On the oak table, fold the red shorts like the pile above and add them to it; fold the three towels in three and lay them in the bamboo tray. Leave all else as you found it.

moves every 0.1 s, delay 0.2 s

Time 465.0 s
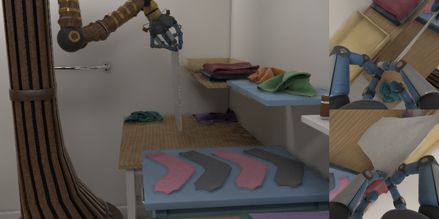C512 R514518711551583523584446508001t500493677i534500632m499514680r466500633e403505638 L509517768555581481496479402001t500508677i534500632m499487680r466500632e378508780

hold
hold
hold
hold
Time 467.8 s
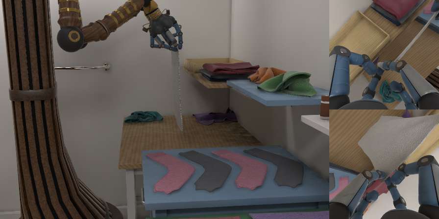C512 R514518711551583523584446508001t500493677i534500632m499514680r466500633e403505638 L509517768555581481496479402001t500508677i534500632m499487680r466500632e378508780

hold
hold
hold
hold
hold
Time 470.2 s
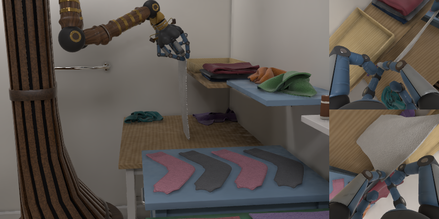C512 R525532712554581522582443508001t500493677i534500632m499514680r466500633e405505639 L520531770557580481496480402001t500508677i534500632m499487680r466500632e380508780

R493517499500500501500 L493517500500500501500
R487517498500500502500 L487518499500500502500
R484517498500500503500 L484517498500500502500
R482517498500500504500 L482517498500500503500
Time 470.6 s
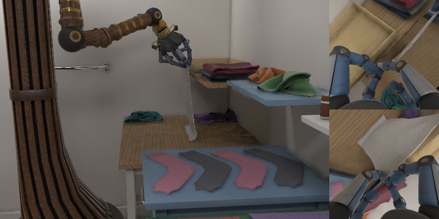C512 R524541712553582522583444508001t500493677i534500632m499514680r466500633e403505636 L520540770556580481496480402001t500508677i534500632m499487680r466500632e377508780

R480517498499500504500e499497487 L480518498500500505500
R477518498499500505500 L478519498499500506500
R475519498500500507500 L475519498499500506500
R471520498500500507500 L471520498499500506500
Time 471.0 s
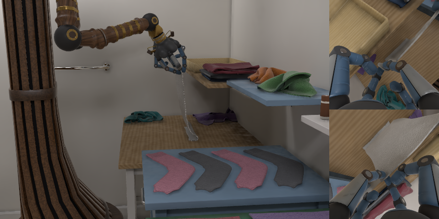C512 R516549711549585522585449508001t500493677i534500632m499514680r466500633e402503630 L512548769552583481497479402001t500508677i534500632m499487680r466500632e372508781

R467521497499499507500 L468521497499500507500
R466522496499499507500e496494484 L465523497499500507500
R466523496499500507500e496494485 L466523497499500507500e481499507
R468523497499500507500e495495489 L468524497500500507500
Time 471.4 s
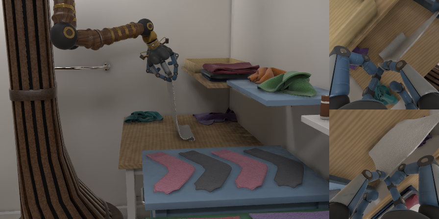C512 R503558710540589521590457509001t500493677i534500632m499514680r466500633e399501623 L499557767543588480499478403001t500508677i534500632m499487680r466500632e363508782

R470523497499500507500e496496491 L470524498500501507500
R472523498500500507500 L472523498499501506500
R473523498500500507500 L473523498499500506500
R473523498499500506500 L473523498499500506500
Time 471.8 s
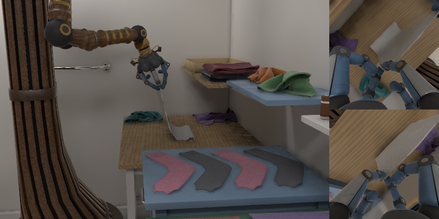C512 R489569709531593520594467509001t500493677i534500632m499513680r466500633e396499618 L485568766534592479501477403001t500508677i534500632m499487680r466500632e356507785

R473523497499499506500 L473523498499500506500
R473523497500500506500 L474523497499500506500
R473524497500500506500e499497494 L473525497500500506500
R473524497499500505500e500497494 L473526498500500505500
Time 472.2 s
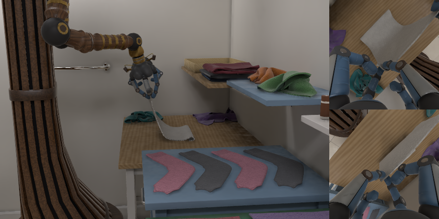C512 R478580708522595519596475509001t500492677i534500632m499513680r466500633e394498616 L473579765526594478503476403001t500508677i534500632m499487680r466500632e350507786

R473525497499500505500 L473526498500500504500
R473526498500500505500 L473526498499500504500
R473527497500500504500 L473527498499500504500
R473527497500500504500 L473528497500500504500
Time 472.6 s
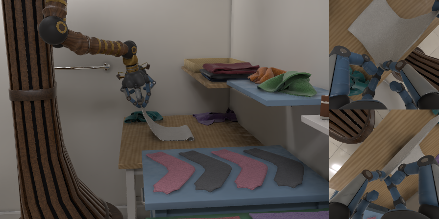C512 R466591707515597519598483509001t500492677i534500632m499513680r466500633e393497614 L461590764519596478505476403001t500508677i534500632m499487680r466500632e345506787

R473528497500499504500e500499499 L473528497500500504500
R473528497500499504500e501500499 L474528498499500504500
R472528498500500504500e499501501 L473529498499500503500
R472530498500500503500e498501502 L472530497500500503500
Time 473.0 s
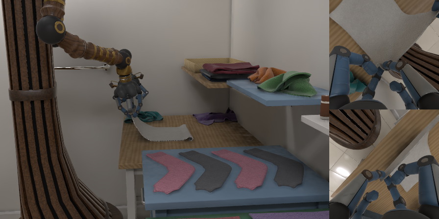C512 R454604705509598518599489510001t500492677i534500632m499513680r466500633e392496613 L450603763513596477507476403001t500508677i534500632m499487680r466500632e341505787

R471531497500500503500e498501503 L470531497500501503500
R471530497e498502504 L472530497
R474528497500500502500e498502505 L474528498500500501500
R479524497e499502505 L478525499
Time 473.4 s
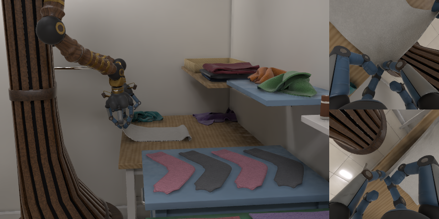C512 R442617704505598518599493509001t500492677i534500632m499513680r466500633e391497615 L438617761508597476507476403001t500508677i534500632m499487680r466500632e338504788

R483520498e499502505 L483521499
R487515498e499502504 L487515499
R491510499 L491510499
R495505499 L495505499
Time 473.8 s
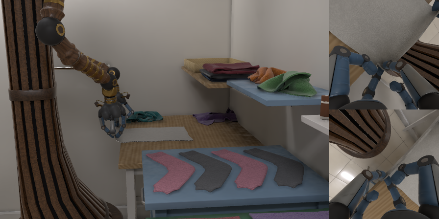C512 R434628703503598518599495510001t500492677i534500632m499513680r466500633e390498617 L429627761508597476508476403001t500508677i534500632m499487680r466500632e337503788

hold
hold
hold
hold
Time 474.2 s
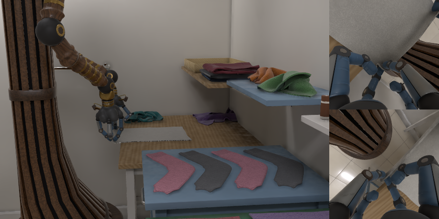C512 R432630703503598518599495510001t500492677i534500632m499513680r466500633e390498617 L428629760508597476508476403001t500508677i534500632m499487680r466500632e336503788

hold
L500500500
L501500500
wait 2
L499500500
Lt500512503m501493501
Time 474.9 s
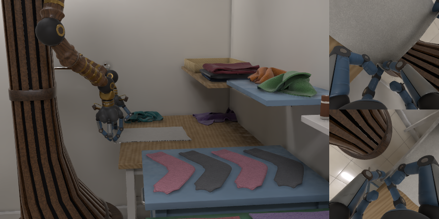C512 R432630703503598518599495510001t500492677i534500632m499513680r466500633e390498617 L428629760508597476508476403001t500508677i534500632m499487680r466500632e337503788

hold
Lt500512502
Lt500512502m500493500
Lt500512501m500493500
Lt500512501m500493500
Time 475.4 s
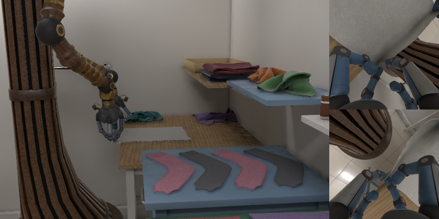C512 R432630703503598518599495510001t500492677i534500632m499513680r466500633e390498617 L428630760508597476508476403019t500520680i534500632m500481680r466500632e337503788

Lt500512500m500493500
Lt500512500m500493500
Lt500512499m500493500
Lt500511499m500493499
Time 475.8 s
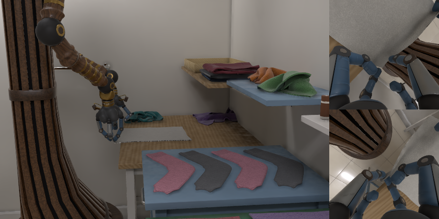C512 R432630703503598518599495510001t500492677i534500632m499513680r466500633e390498617 L428630760508597476508476403043t500536681i534500632m500473680r466500632e337503788

Lt500505498m500493499
Lt500500497m500494499
Lt500497497m500493499
Lm500492500
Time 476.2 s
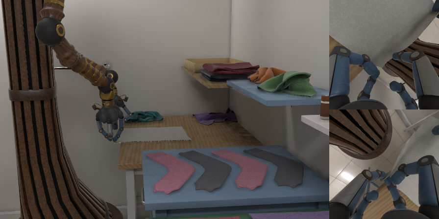C512 R432630703503598518599495510001t500492677i534500632m499513680r466500633e390498617 L428630760508597476508476403062t500547679i534500632m500465679r466500632e337503788

Rt500488503m501507501 Lm500491500
Lt500500501m500492501
Rt500488502
Rt500488502m500507500
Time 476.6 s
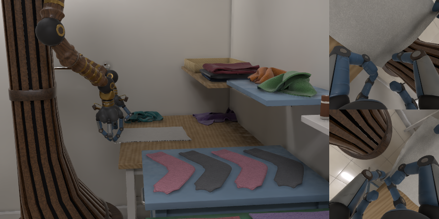C512 R432630703503598518599495510008t500487678i534500632m500515679r466500633e390498617 L428630760508597476508476403068t500544677i534500632m500456679r466500632e337503788

Rt500488501m500507500
Rt500488501m500507500
Rt500488500m500507500
Rt500488500m500507500
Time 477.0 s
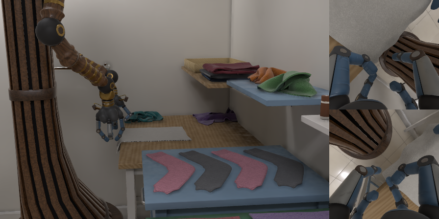C512 R432630703503598518599495510033t500471681i534500632m500523680r466500633e390498617 L428630760508597476508476403072t500544678i534500632m500453679r466500632e337503788

Rt500488499m500507500
Rt500489499m500507499
Rt500495498m500507499
Rt500501497m500506499
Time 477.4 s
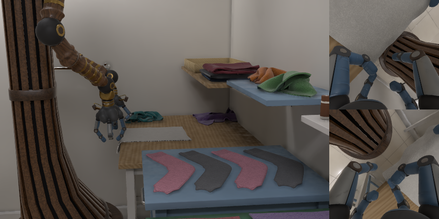C512 R432630703503598518599495510055t500457680i534500632m500531680r466500633e390498617 L428630760508597476508476403072t500544678i534500632m500453679r466500632e337503788

Rm500507499
Rm500508500
Rm500509500
R499498500t500499501m500507501 L499498500500501500500
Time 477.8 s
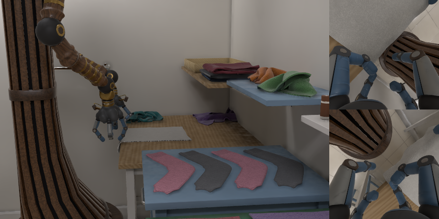C512 R432630703503598518599495510064t500456677i534500632m500539678r466500633e390498617 L428630760508597476508476403072t500544678i534500632m500453679r466500632e337503788

R499494499499500500500 L498494501500505500500
R499488497m500502500 L497488503501509499500
R498481496 L497482504502510498500e491496511
R497478495499500500500t500501499 L496479505502510498500
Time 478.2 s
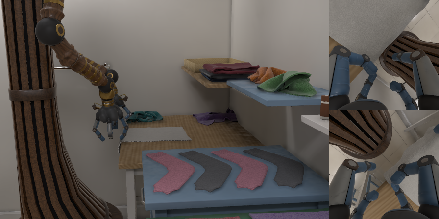C512 R432628703503598517599495510072t500455678i534500632m500546679r466500633e389497616 L427628761507597476503476403072t500544678i534500632m500453679r466500632e335503789

R497480497 L496480505501510499500
R498484498t500499500 L498484503501510499500
R501488499499500500500t500498501 L501489502502512498500
R504492501e503500498 L504492501503514498500
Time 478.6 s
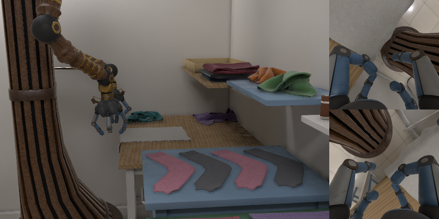C512 R431619701503599516599495510072t500456677i534500632m500547679r466500633e387494611 L426619763506597478487478403072t500544678i534500632m500453679r466500632e332501793

R506494502499500500500e505501501 L506494500503515498500
R508495502499500500500t500501499e504502503 L508494500502515498500
R511495503499500500500e504503505 L510495500502515498500
R512495504499500500500t500499500e504504506 L511496500502515498500
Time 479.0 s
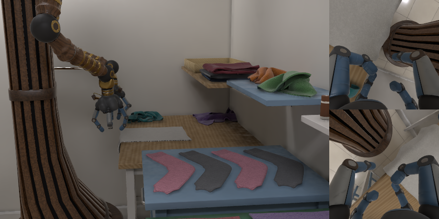C512 R433616701503599515599495510074t500454678i534500632m500547679r466500633e388495611 L428616763505598480466483408072t500544678i534500632m500453679r466500632e334501796

R513496505498500499500t500498501e505504507 L513496501502515498500
R514496504 L514496501503515498500
R515497504499500500500t500499501 L513497501503515498500
R514498504499500500500 L513497500502515498500
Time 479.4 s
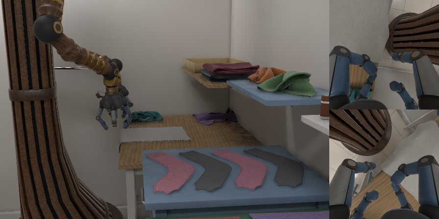C512 R438614703504599514599495510074t500454678i534500632m500547679r466500633e390496613 L433614763504598482447486416072t500544678i534500632m500453679r466500632e338503797

R514498504 L514498500502515498500
R512499504499500500500 L513499500503515498500
R512501505 L512501499503515497500
R513503505499500500500 L513503500503515497500
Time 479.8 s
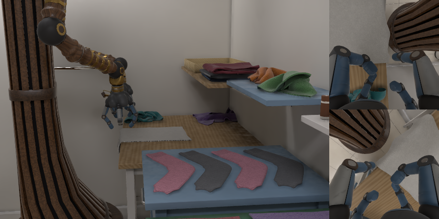C512 R445613704504599512599495510075t500452679i534500632m500547679r466500633e392498618 L440613764502599485427492432072t500544678i534500632m500453679r466500632e345505796

R514505505498500499500 L514505500502516498500
R515507506 L516507499502516498500
R514509506499500500500 L515509499503516497500
R514509506499501500500 L514509499503516497500
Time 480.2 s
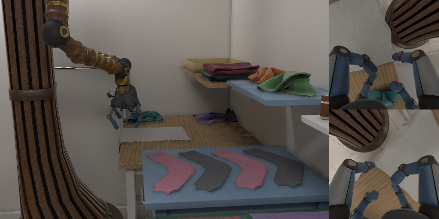C512 R451615706504599511599495510075t500452679i534500632m500547679r466500633e394500622 L445615763503599488414496449072t500544678i534500632m500453679r466500632e350506795

R512508505498500500500 L512508500503515498500
R510507504e508504512 L511506499503515497500
R506505503499500499500 L507505499503516497500
R503503502 L504503499502514498500
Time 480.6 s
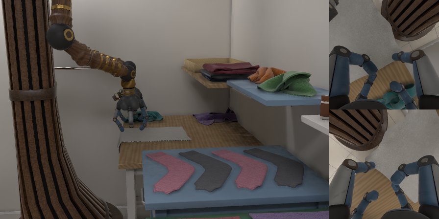C512 R458619709503600508599496510075t500452679i534500632m500547679r466500633e397503631 L453619763504600492403501474072t500544678i534500632m500453679r466500632e358507792

R501501501 L501501500501508499500
hold
hold
hold
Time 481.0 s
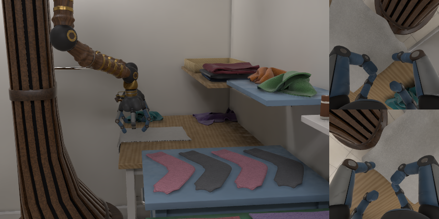C512 R459621710504600508599496510075t500452679i534500632m500547679r466500633e398504632 L455621763505600493400504491072t500544678i534500632m500453679r466500632e359507791

R500504500 L499504500
R500508500499500501500 L499509500
R500512501 L499512499
R499513501500500501500 L499513499500500500500
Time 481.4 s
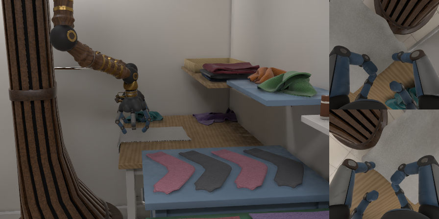C512 R460623709503600507599496510075t500452679i534500632m500547679r466500633e398504634 L454623763505600493401504491072t500544678i534500632m500453679r466500632e360507791

R499514500500500502500 L498514500500500501500
R500513500 L498514500
R500512500500500501500 L498512499
R499510500 L498509499500500500500
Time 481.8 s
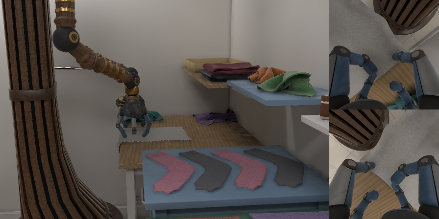C512 R460629710501600507599499510075t500452679i534500632m500547679r466500633e399505638 L454629763503600493400503491072t500544678i534500632m500453679r466500632e363508788

R499505500 L499505500
hold
hold
hold
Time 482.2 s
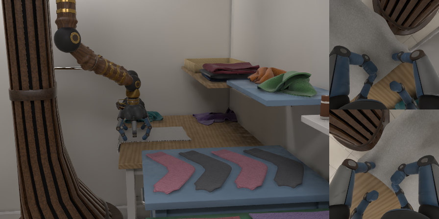C512 R460631710500600507599499510075t500453679i534500632m500547679r466500633e400506640 L454631763503600493400503491072t500544678i534500632m500453679r466500632e364508787

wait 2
R499503500 L499502500
L499503500500500500500
R499503499
hold
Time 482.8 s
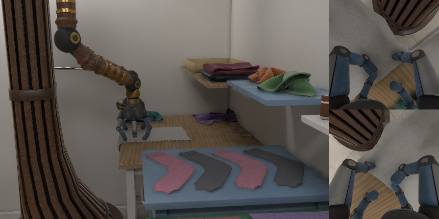C512 R460631710500600507599499510075t500453679i534500632m500547678r466500633e400506640 L454632763503600493400502491071t500544677i534500632m500453679r466500632e365508787

hold
Lt500488501m500506501
Lt500495505
L498503501t500495505m500506501
L498504501t500495504m500506501
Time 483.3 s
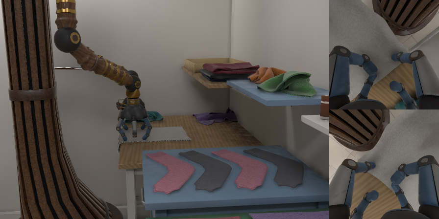C512 R460631710500600507599500510075t500453679i534500632m500547678r466500633e400506640 L454631763503600493400502491061t500537679i534500632m500456680r466500632e365508787

Lt500495504m500506501
Lt500492502m500506501
Lt500489500m500507501
Lt500485497m500507501
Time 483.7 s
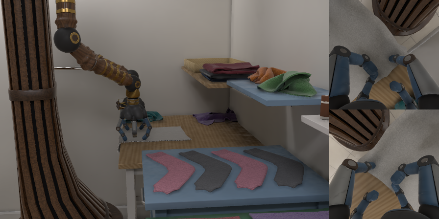C512 R460631710500600507599499510075t500453678i534500632m500547678r466500633e400506641 L453631763501600493400501491049t500531683i534500632m500462681r466500632e365508787

Lt500484495m500507501
Lt500483494m500507500
Lt500487495m500507500
Lm500507500
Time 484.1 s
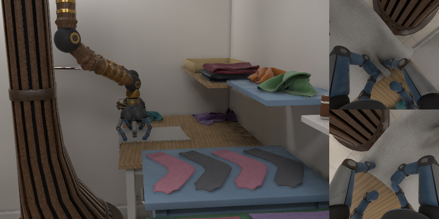C512 R460631710500600507599500510075t500453679i534500632m500547678r466500633e400506640 L455631763504600493400503491022t500511678i534500632m500469681r466500632e365508787

Lm500507500
Rt500508503m500494502 Lm500507500
Rt500509503 Lm499507500
Rt500509503m500494501 Lm499507499
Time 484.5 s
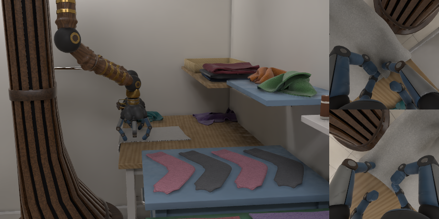C512 R460631710500600507599500510074t500453679i534500632m500547679r466500633e400506640 L455631763505600493401504491008t500504675i534500632m501476681r466500632e364508787

R500505499t500510502m500494501 Lm499508498
Rt500510501m500494501 Lm499509498
Rt500509502m500494501 Lm499509498
Rt500509501m500493501 Lm499510497
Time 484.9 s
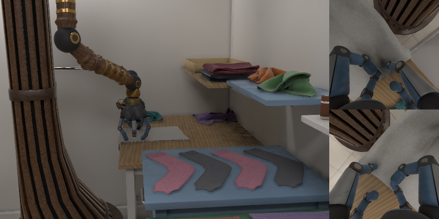C512 R459631710498600507599501510060t500462683i534500632m500541681r466500633e400506641 L455631763505600493401504491005t500505676i534500632m501481681r466500632e364508787

Rt500512499m500493501 Lm499511496
Rt500516496m500493501 Lm499512495
Rt500518494m500493500
Rt500518493m500493500
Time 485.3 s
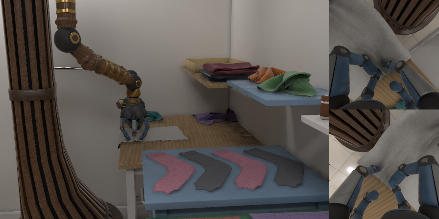C512 R460630710499600507599501510036t500478682i534500632m500533682r466500633e400506641 L455631763505600493401504491004t500507677i534500632m501483681r466500632e364508787

Rt500513494m500493500
Rm500493500 Lm499511495
Rm500493500
Rt500502499m500493500
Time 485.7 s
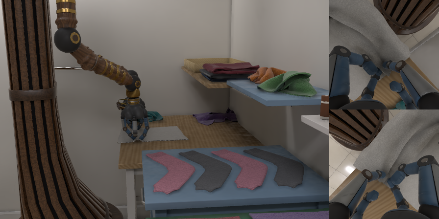C512 R461631710501600507599498510014t500494676i534500632m500527682r466500633e400506640 L455631763505600493401504491004t500507677i534500632m501484681r466500632e364508787

Rm500492499
Rm500491498
Rm500490497
Rt500502499m499490497
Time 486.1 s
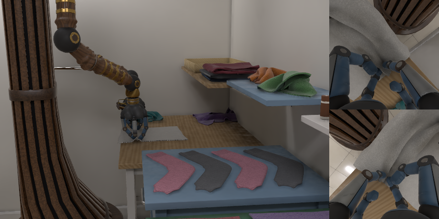C512 R461631710502600507599497510009t500494676i534500632m501523682r466500633e400506640 L455631763505600493401504491004t500507677i534500632m501484681r466500632e364508787

Rm499490496
Rm499489496
Rm499489496
R497502498 L495502500
R496498499m499489496 L495497499
R497497499m499488495 L497496499
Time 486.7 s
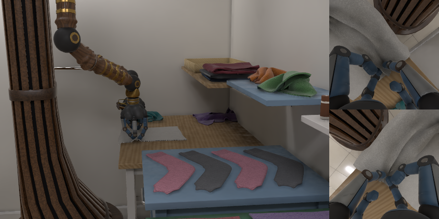C512 R460631710502600507599498510006t500493676i534500632m501519681r466500633e400506640 L455631763504600493401504491004t500507677i534500632m501483681r466500632e364508787

R498498499m499488495
Rm499488494
L499499500
hold
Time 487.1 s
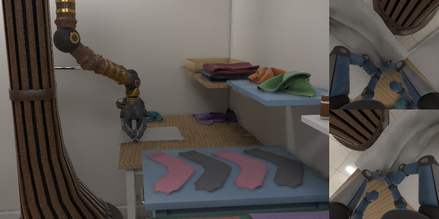C512 R460630710500600507599499510005t500492677i534500632m501516681r466500633e399506639 L454630762503600493400503491004t500507677i534500632m501484681r466500632e364508788

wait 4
Lt500493495m499513493
hold
hold
Lm499514493
hold
Lt500493496
Lm499513493
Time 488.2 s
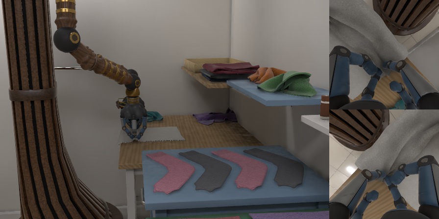C512 R460630710500600507599499510004t500493677i534500632m501516681r466500633e399506639 L454630762503600493400502491003t500507677i534500632m501484681r466500632e364508788

hold
hold
Rt500508496m499486493
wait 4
Rm499487493
hold
hold
hold
R499497500 L501497500
R499494500500500499500 L503494500
R500489500 L503489500e500500504
R502485500500500499500 L503485500e498499506
R504481500500500498500 L504481501500500499500
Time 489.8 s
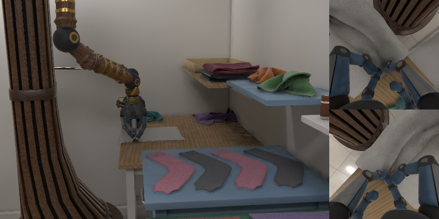C512 R460627710501600507599498510004t500493677i534500632m501516681r466500633e399505637 L455627762503600493400502491003t500507677i534500632m501484681r466500632e363508789

R505478501e500497490 L505478501500500498500
R505477501500500498500e501498490 L505477501
R506477501 L505477501500500498500
R507476502500500498500 L507476501
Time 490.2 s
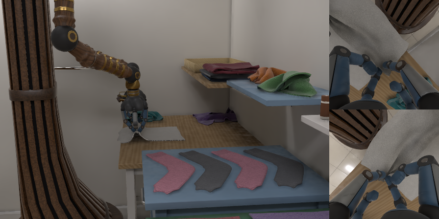C512 R462619710503600507599496510004t500493677i534500632m501516681r466500633e398504634 L457619763505600493401504491003t500507677i534500632m501484681r466500632e361507791

R509474503501500497500 L509475503501500497500
R511472504501500496500 L512472504501500496500
R513470505500500496500 L513469504500500496500
R515467506500501496500e502499499 L515467505500500496500
